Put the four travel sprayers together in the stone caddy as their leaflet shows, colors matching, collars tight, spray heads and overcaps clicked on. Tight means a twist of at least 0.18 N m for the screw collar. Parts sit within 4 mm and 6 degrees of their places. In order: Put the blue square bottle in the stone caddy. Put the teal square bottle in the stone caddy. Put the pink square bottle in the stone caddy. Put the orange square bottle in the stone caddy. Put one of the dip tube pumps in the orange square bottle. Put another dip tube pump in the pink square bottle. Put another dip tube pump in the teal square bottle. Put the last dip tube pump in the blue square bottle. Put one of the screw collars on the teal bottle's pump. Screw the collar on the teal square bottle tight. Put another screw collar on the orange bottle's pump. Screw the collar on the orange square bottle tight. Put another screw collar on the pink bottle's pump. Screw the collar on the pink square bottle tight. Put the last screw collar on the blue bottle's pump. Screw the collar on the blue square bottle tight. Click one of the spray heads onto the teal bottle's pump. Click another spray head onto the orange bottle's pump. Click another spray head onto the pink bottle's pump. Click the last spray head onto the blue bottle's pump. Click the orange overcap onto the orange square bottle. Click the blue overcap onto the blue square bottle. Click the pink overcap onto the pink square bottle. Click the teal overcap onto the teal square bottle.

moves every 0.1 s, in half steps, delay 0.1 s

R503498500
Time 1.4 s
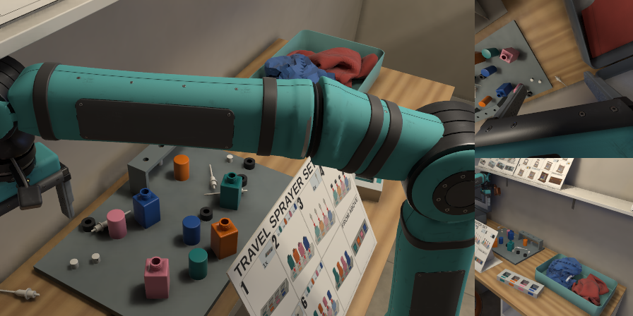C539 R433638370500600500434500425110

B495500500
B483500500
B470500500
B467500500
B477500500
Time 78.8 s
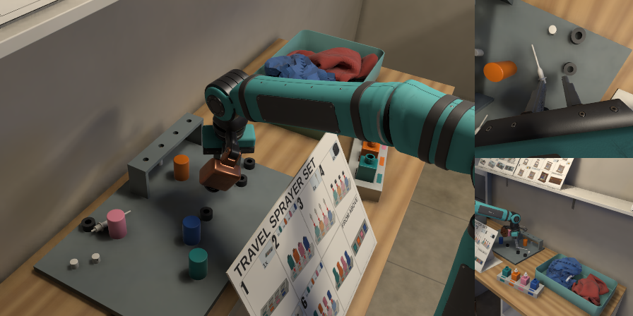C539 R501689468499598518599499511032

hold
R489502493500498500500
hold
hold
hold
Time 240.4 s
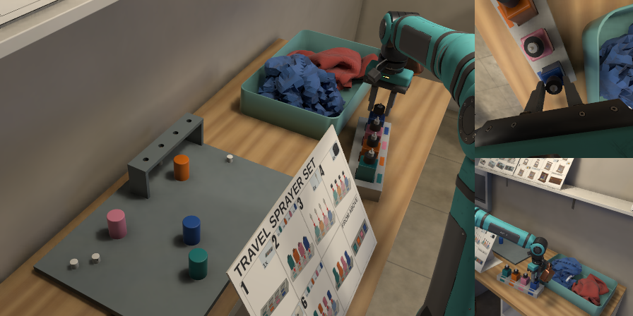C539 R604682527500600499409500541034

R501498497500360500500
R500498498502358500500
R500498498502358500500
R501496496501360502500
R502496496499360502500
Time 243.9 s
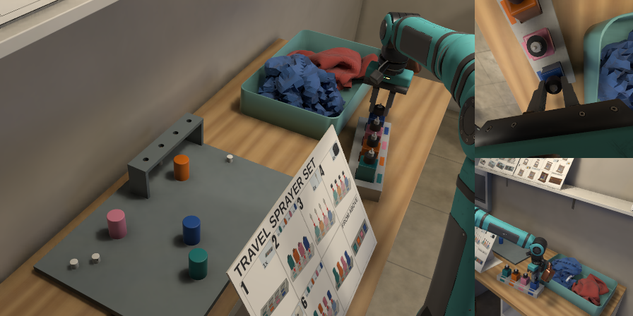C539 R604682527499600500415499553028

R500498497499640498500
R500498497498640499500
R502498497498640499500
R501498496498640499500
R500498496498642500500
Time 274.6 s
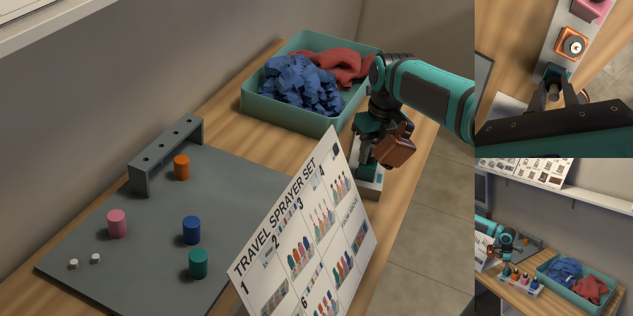C539 R588684477500600500595500532028

R501498498500502500510
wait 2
R501498498
R501488498
R501464498
R501432498
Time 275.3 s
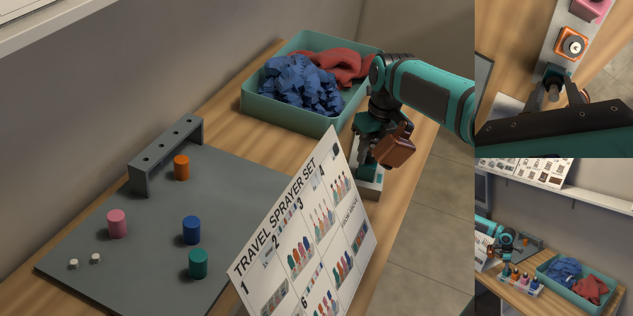C539 R588684477500600500595500531038

R501396498
R496370494500498500500
R483356488500492500500
R457364478500484500500
R422392463502476501500
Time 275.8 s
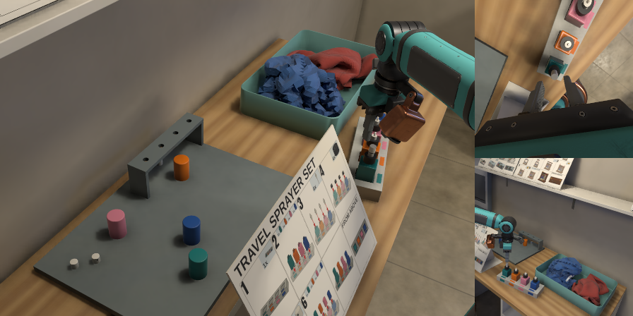C539 R587664477500600500595500532038

R389426447500470500500
R368458438500464500500
R359480433499460502497
R357492433499456502500
R356498433499454502500
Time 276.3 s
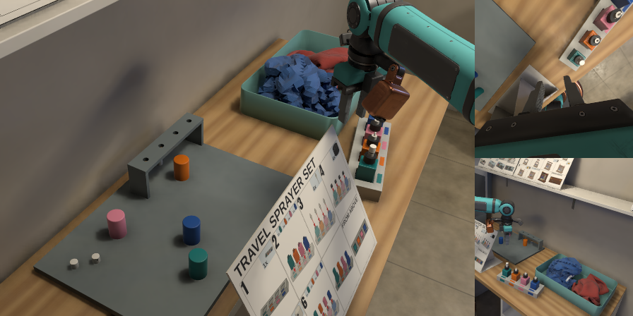C539 R565648468501600500586499551035

R355500432499452502500
R355500432500450503497
R356500433500448503500
R357498432500448503500
R356498433498450501500
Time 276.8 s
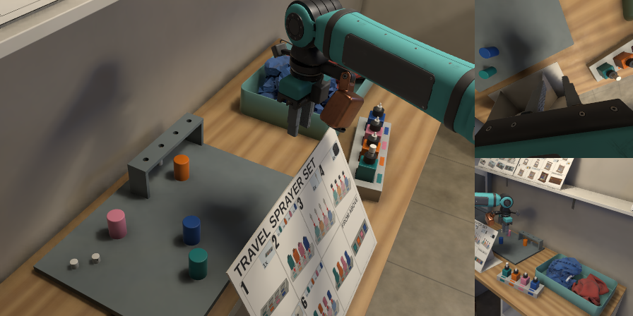C539 R536648454501600501564499577032

R356498433498450501497
R356500433498452501500
R355500433499452503500
R355500432499456503500
R354500431499458503500
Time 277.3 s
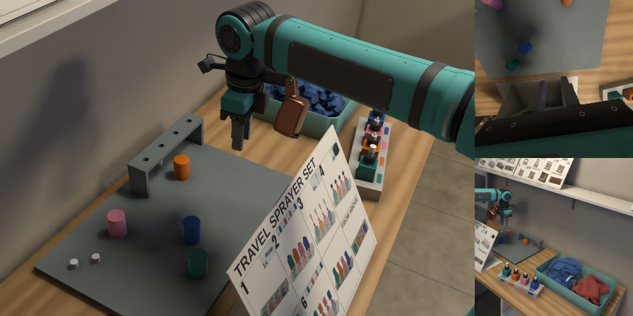C539 R506648441501600500533499594029

R354500431499462502500
R354500432500466502500
R353504433500472502500
R355514432500478502500
R359532435
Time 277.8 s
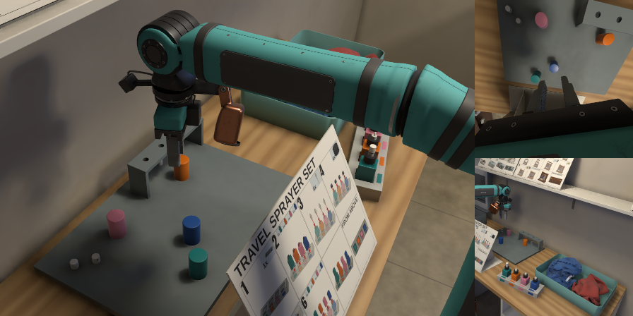C539 R476648427500600501508499600029

R371558440
R391592449
R411618458
R431636467
R443640473
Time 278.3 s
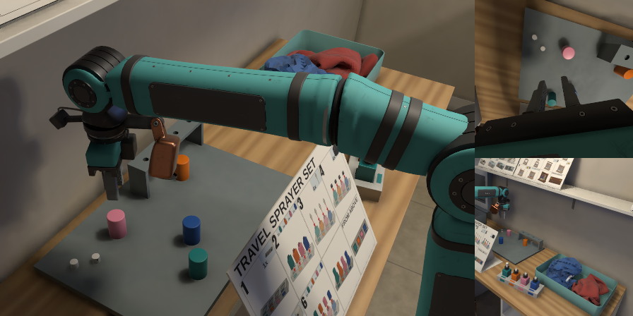C539 R450661416500600501502499600029

R454632479
R464614481
R474588487
R482560490
R490532494
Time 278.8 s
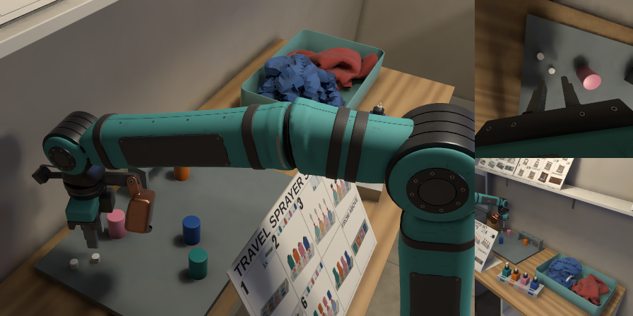C539 R440688411500600501502499600029

hold
hold
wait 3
R504498502
hold
R504496502
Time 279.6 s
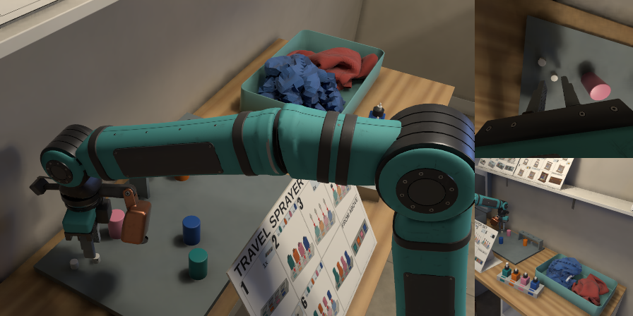C539 R438692411500600500502500600029

R504496502
hold
hold
hold
R502514500
R502530500
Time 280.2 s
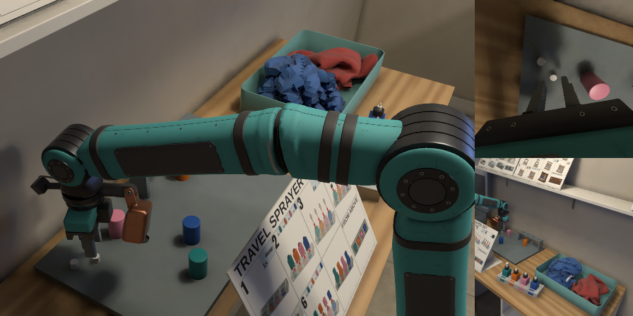C539 R439692411500600500502500600029

R502538500
R502536500
R504526500
R504520500
R502512500
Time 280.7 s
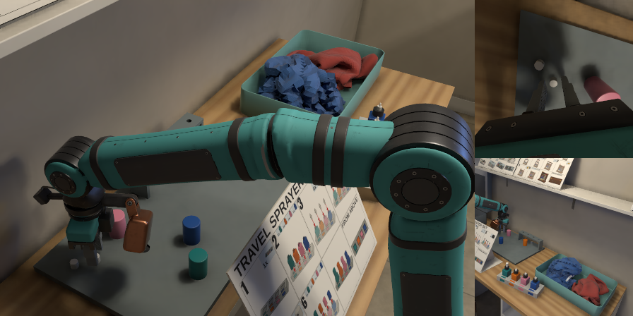C539 R439699411500600500502500600029

R502506500498500500480
R502502500
hold
hold
R504494500
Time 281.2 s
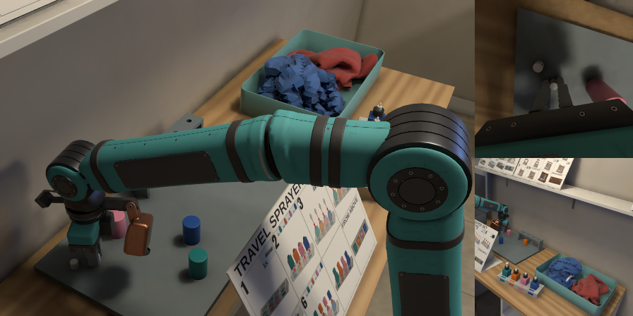C539 R439701411500600500502500600014

R504472500
R504442500
R504402502
R508374504
R514354506
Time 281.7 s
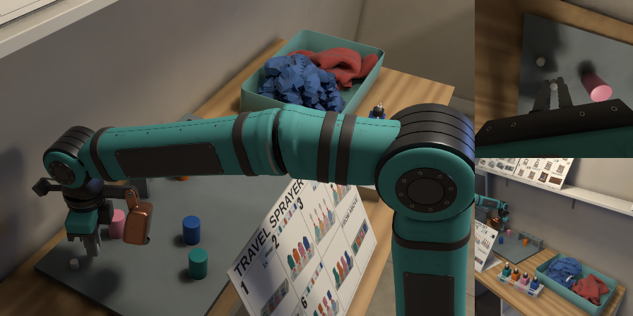C539 R439691411500600500502500600014

R522344510
R534342517500498500500
R548348525
R573366539
R594388549
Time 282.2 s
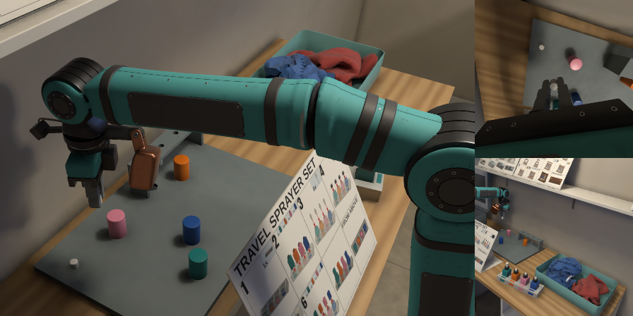C539 R445660414500600499501501600014

R619426563502498500500
R633458571
R642484576
R646494576
R646500577500498498500
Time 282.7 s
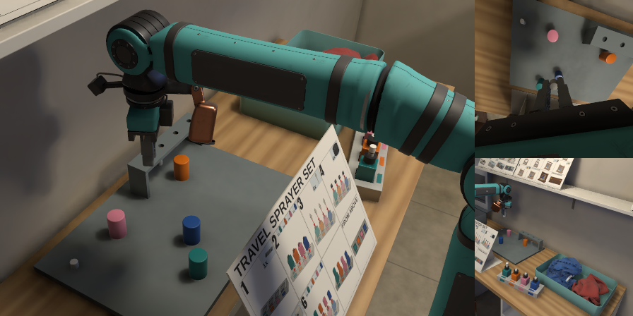C539 R470647428499600500500500600014

R646500577
R645500577
R645498576
R647500576502498498500
R647500576
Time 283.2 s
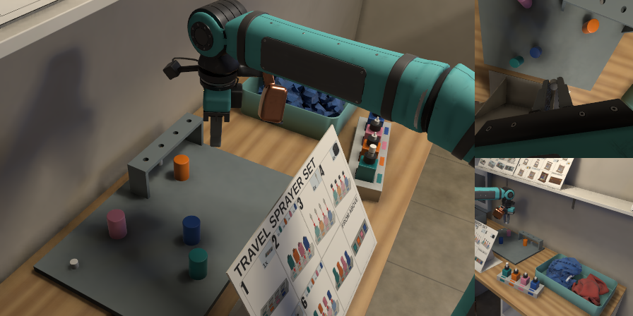C539 R500647444499600499499501600014

R645500578
R644500577
R644500577502498498500
R646500578
R646500576
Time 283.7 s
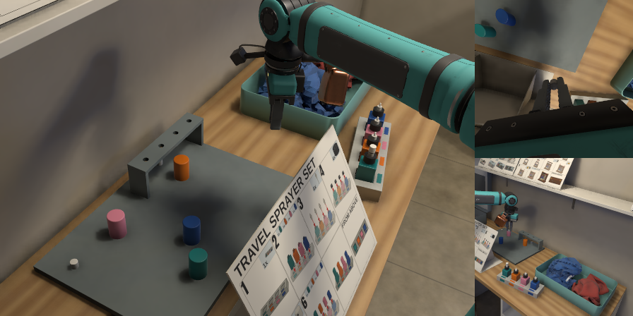C539 R530647460499600499497501600014

R646500577
R645500577500498498500
R645502577
R645512577
R643524576
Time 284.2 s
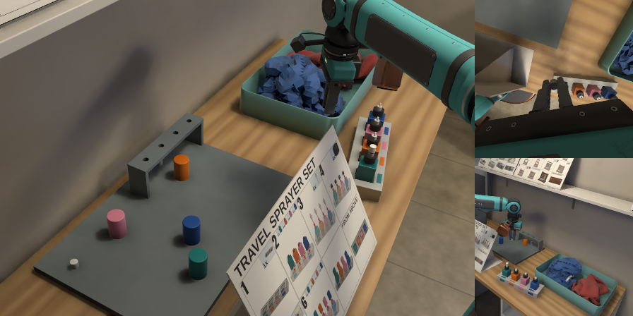C539 R559648476499600499496501600014

R637544572502498498500
R627564568
R609582557
R590588547
R566576534
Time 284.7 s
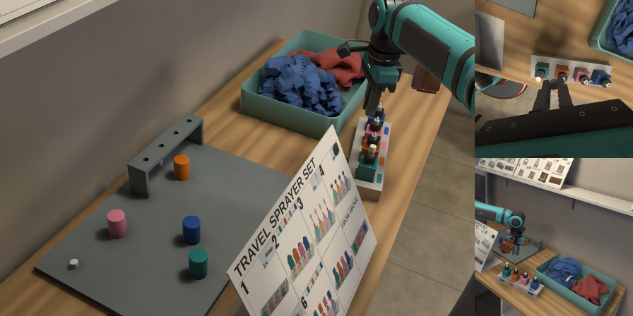C539 R586659490499600499495501600014

R545560522
R525534513
R512516505
hold
hold
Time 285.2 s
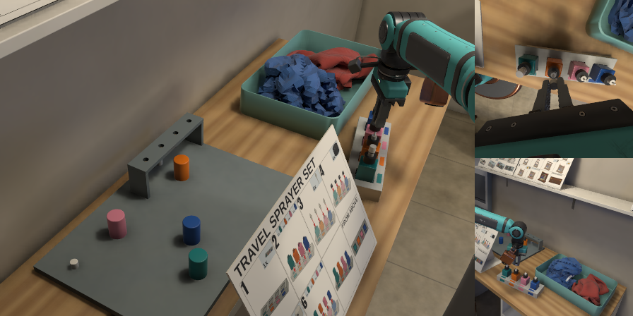C539 R593669494500600500495500600014

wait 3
R498498496
hold
hold
R500498496
hold
hold
R500508498
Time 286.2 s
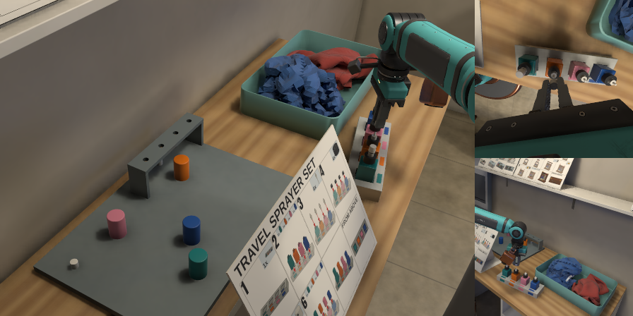C539 R593669494500600500495500600014

R500520498
R500524498
R500522496
R500516496
R500512496
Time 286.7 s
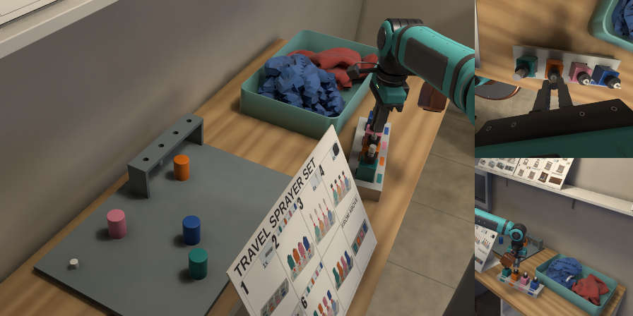C539 R593673494500600500495500600014

R500508498
R500506498
R500506498
R500506498
R500506498
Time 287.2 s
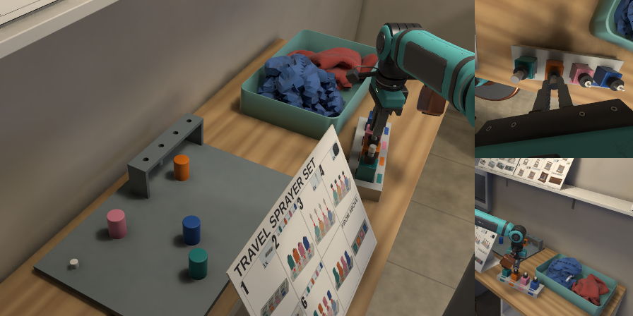C539 R593675494500600500495500600014

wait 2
R500512498
R500518498
R500524498
R500526498
R500526498
R500522498
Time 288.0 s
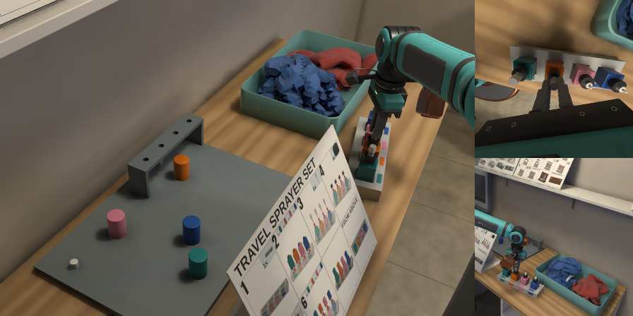C539 R593677494500600500495500600015

hold
R500516498
R500504498
R500494498
R500486498
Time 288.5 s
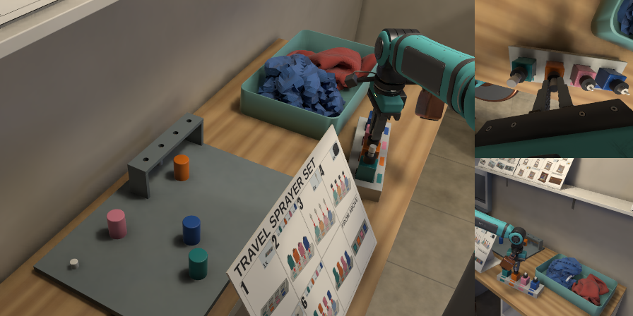C539 R593678494500600500495500600014

R500478496
R500476496
R500482496
R500488498
hold
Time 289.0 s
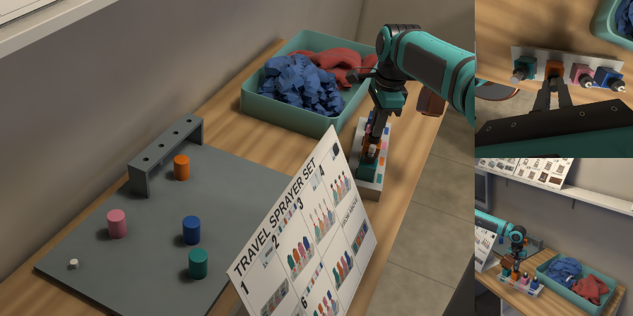C539 R593675494500600500495500600014

hold
hold
hold
R500506498
R500514498
R500518498
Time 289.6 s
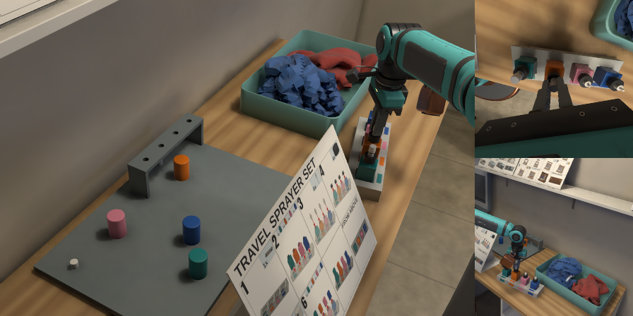C539 R593675494500600500495500600014

R500514498
R500508496
R500504496500500500524
hold
hold
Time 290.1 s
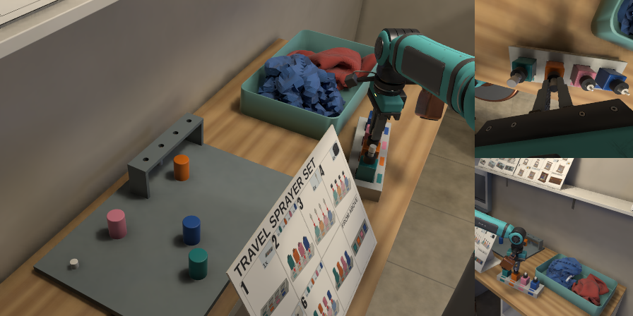C539 R593678494500600500495500600014

hold
hold
hold
R500498498
R500508498
R500518498
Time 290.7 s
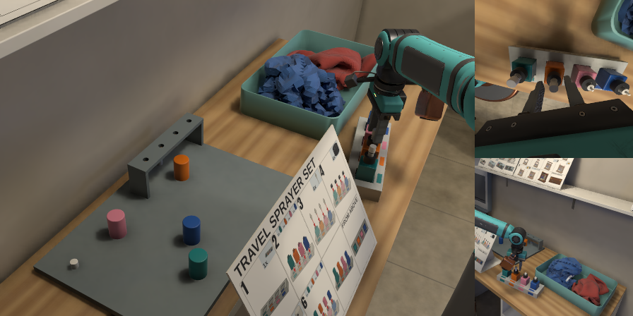C539 R593678494500600500495500600038

R500526498
R500524498
R500518498
R500512498502500500483
hold
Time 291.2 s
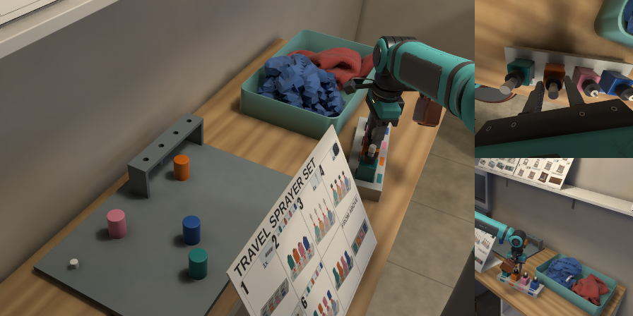C539 R593683494500600500495500600038

R500502496
hold
R500500496500508500500
R500500498498546500500
R500500498498586500490
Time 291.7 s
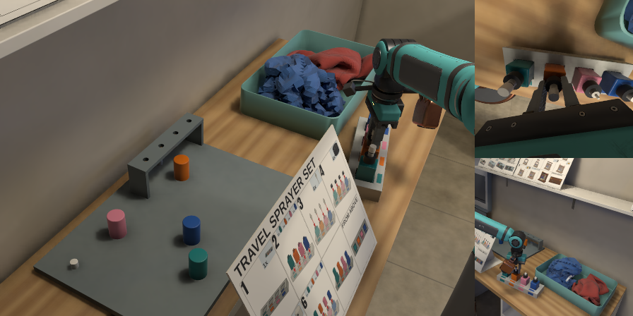C539 R593684494500600500496500600028

R500500498500600500500
R502500498500586500500
R501500497500564500500
R501500497500544500500
R501500497500530500500
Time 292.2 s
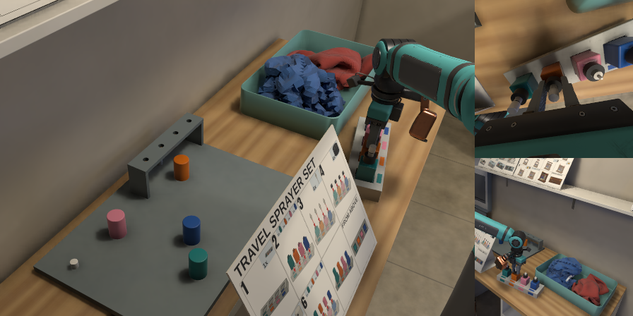C539 R593684494500600500548500588028

R501500497500522500500
R501500497500516500500
hold
hold
hold
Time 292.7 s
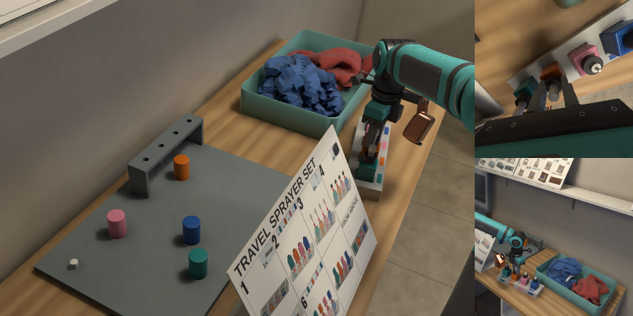C539 R593684494500600500560500580028

R500498497500502500510
hold
hold
R500498497
R500496497
R500476497
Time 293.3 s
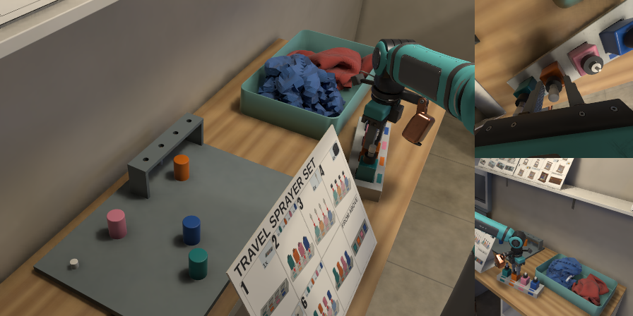C539 R593684494500600500561500579038

R500448497
R500410497
R499378498
R487358490501498502500
R470354481501496502500
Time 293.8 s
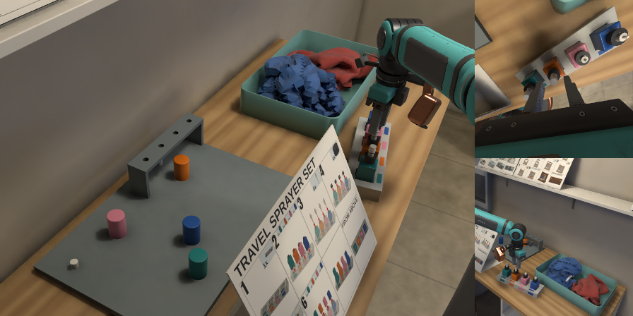C539 R593669494500600500561500579038

R435378462500494500500
R400410445500492500500
R374448432500490500500
R360474424500488500497
R357488420498488501500
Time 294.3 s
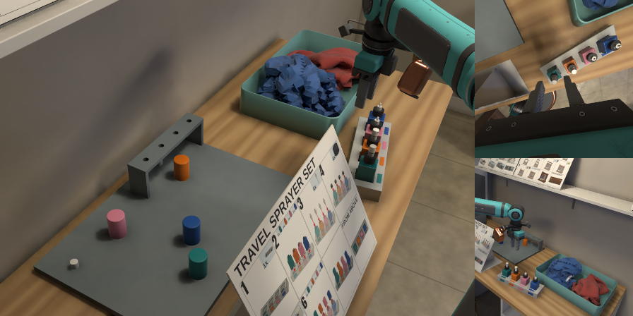C539 R576649485501600500557499582037

R354496419499486503500
R355498419499486503500
R353498419499484503500
R355500420498484501500
R354500420498484501496
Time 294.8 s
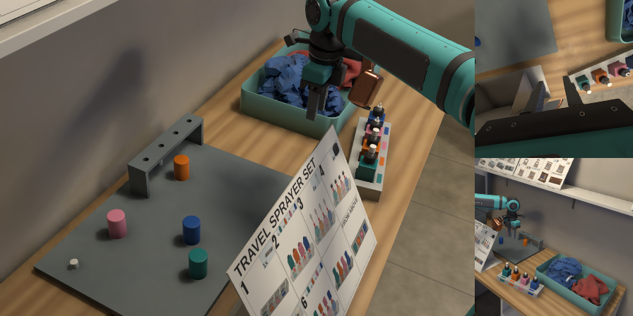C539 R546648469501600500549499587035

R354500421499484503500
R353500419499482503496
R353500419499482503500
R354500418499482503500
R354500420499482503500
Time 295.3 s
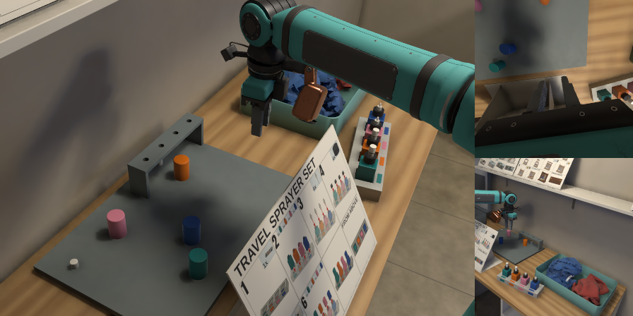C539 R516648453501600500539499592029

R354500421499482503500
R353500421498482501500
R354500420498482501500
R352500419498482501500
R353500420499482502500
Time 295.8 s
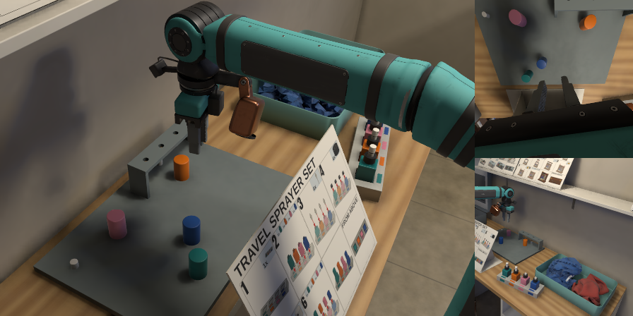C539 R485648437501600500527500596029

R355502421501484502500
R356508422500484502500
R358522422500484502500
R361542425498484502500
R377574434498486502500
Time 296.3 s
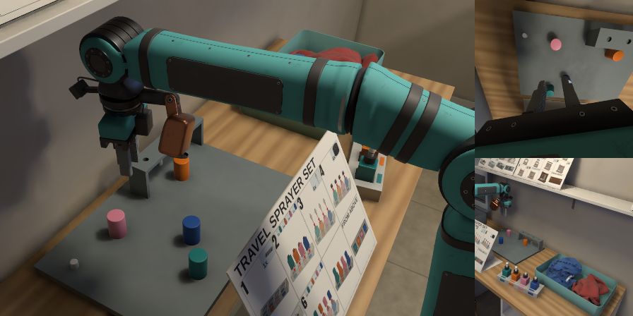C539 R455650421501600501515499599029

R397604444498486502500
R418628456498488502500
R434642463498488502500
R445640471500490500500
R454626473500490500500
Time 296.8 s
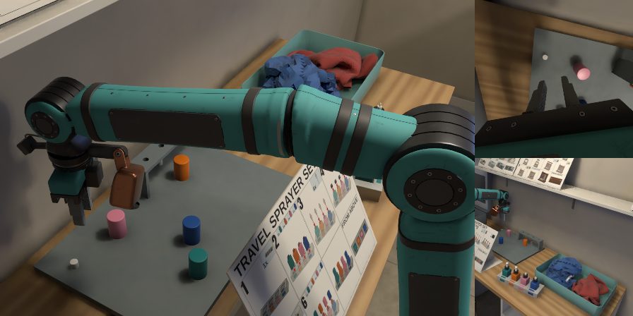C539 R436673411500600500506500600029

R465600478
R475576485
R486546490500498502500
hold
R500504498
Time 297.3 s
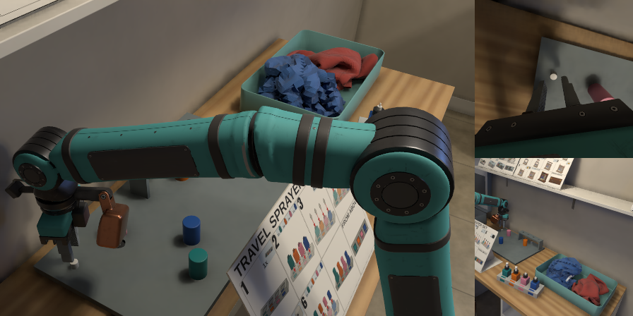C539 R429692407500600500503500600029

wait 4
R504496502
hold
hold
hold
R502514500
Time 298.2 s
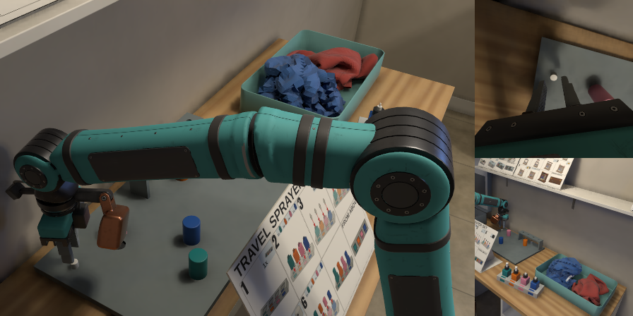C539 R429692407500600500502500600029

R502530500
R502540500
R502536500
R504526500
R504520500
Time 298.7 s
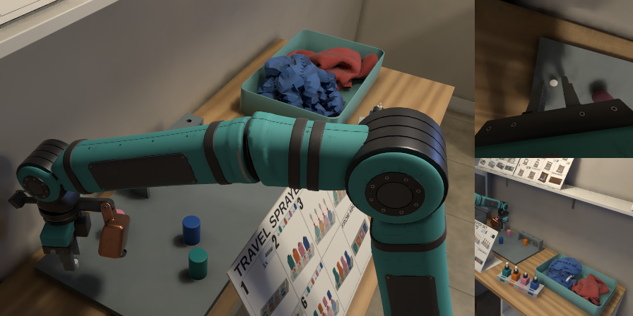C539 R429698407500600500502500600029

R502512500
R502506502500500500479
R502502500
hold
R502498500
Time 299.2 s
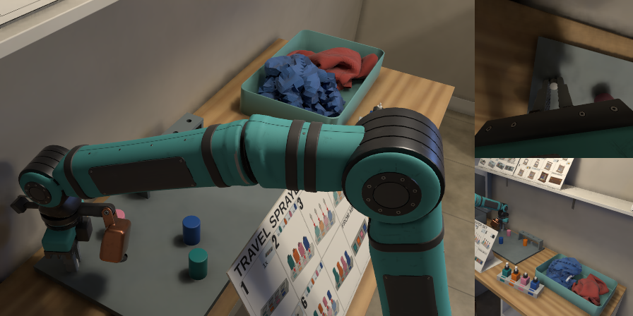C539 R429701407500600500502500600014

R502494500
R502472500
R502444502
R506404502
R508376504
R514354506500498500500
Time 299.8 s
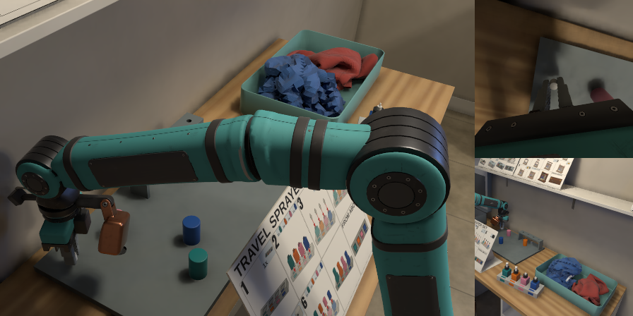C539 R429694407500600500502500600014

R520346512
R532344517
R544350525
R567364539
R589386553500498500500
